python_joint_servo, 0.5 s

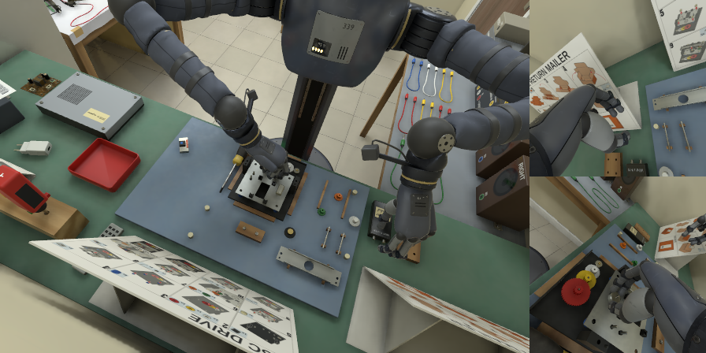R joints 99 44 -116 114 109 -34 -34, 430 -67 60, 1 3 -100, 2 100 3, 14, tips 15 35 124, 24 63 125, 6 65 125, -10 42 56, -22 42 51. L joints 102 48 -100 109 60 -78 80, 579 210 165, 0 1 -100, -97 -25 0, 34, tips 15 -22 124, 24 -71 126, 6 -72 126, -10 -40 66, -21 -39 59. Torso joints 653. Camera 869 -32 708, -54 -6 -84, -26 96 10
right.servo_j([1.722, 0.768, -2.024, 1.990, 1.908, -0.593, -0.593])
right.gripper.move(0.014)
right.move_thumb(0.015, 0.035, 0.124)
right.move_index(0.024, 0.063, 0.125)
right.move_middle(0.006, 0.065, 0.125)
right.move_ring(-0.010, 0.042, 0.056)
right.move_little(-0.022, 0.042, 0.051)
left.servo_j([1.774, 0.830, -1.748, 1.896, 1.054, -1.362, 1.396])
left.gripper.move(0.034)
left.move_thumb(0.015, -0.022, 0.124)
left.move_index(0.024, -0.071, 0.126)
left.move_middle(0.006, -0.072, 0.126)
left.move_ring(-0.010, -0.040, 0.066)
left.move_little(-0.021, -0.039, 0.059)
torso.move(0.653)

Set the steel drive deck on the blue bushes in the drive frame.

right.servo_j([1.702, 0.764, -2.033, 1.985, 1.882, -0.574, -0.596])
right.gripper.move(0.000)
right.move_thumb(0.018, 0.064, 0.111)
right.move_index(0.021, 0.048, 0.120)
right.move_middle(0.006, 0.049, 0.118)
right.move_ring(-0.011, 0.043, 0.056)
right.move_little(-0.021, 0.042, 0.051)
left.move_thumb(0.016, -0.023, 0.124)
left.move_little(-0.022, -0.039, 0.059)
